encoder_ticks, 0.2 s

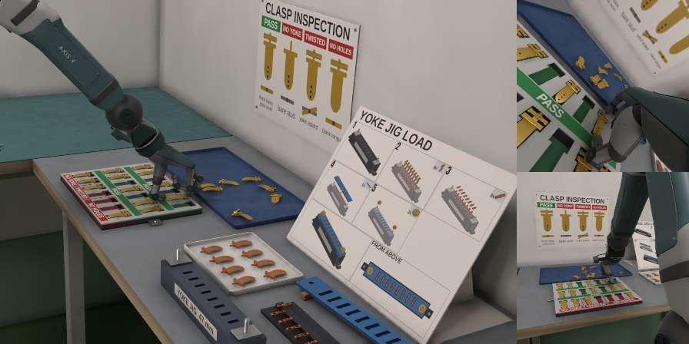R joints 76 22 117 4 -10, 197 -518 11, -10 -4 -99, 37 -93 0, 29, tips 15 16 107, 16 77 107, 6 43 65. Torso joints 475. Base. Camera -1359 -509 672, 93 -11 -35, -10 -99 6
2915,2294,3377,2097,1931,29,15,16,107,16,77,107,6,43,65,475,0,0,2048

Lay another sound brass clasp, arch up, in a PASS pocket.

2915,2294,3376,2098,1931,30,16,16,107,15,79,108,6,43,65,475,0,0,2048
